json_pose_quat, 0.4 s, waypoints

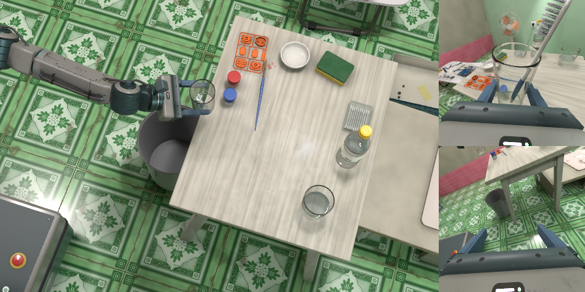R 701 -61 539, -6 83 -55, 97 -9 -24, 110. L 597 545 668, 83 43 -35, 39 -90 -19, 61. Camera 782 -108 2194, -7 33 -94, 95 30 4
{"right": {"position": [0.701, -0.061, 0.539], "rotation": [0.392, -0.687, -0.550, -0.268], "gripper": 0.110}, "left": {"position": [0.597, 0.545, 0.668], "rotation": [0.191, -0.814, -0.114, -0.536], "gripper": 0.061}}

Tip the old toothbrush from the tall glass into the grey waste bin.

{"right": {"position": [0.701, -0.062, 0.538], "rotation": [0.392, -0.686, -0.550, -0.269]}, "left": {"position": [0.526, 0.614, 0.610], "rotation": [0.310, -0.807, -0.041, -0.501], "gripper": 0.046}}
